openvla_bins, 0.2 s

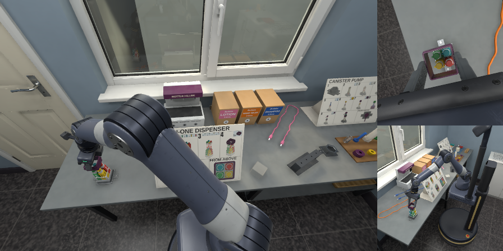R -420 154 669, -36 63 68, -9 -75 65, 52. Base. Head -6 49. Camera 774, 0 -66 -75

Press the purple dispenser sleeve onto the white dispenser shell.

127 129 128 128 128 128 99 128 128 128 128 128
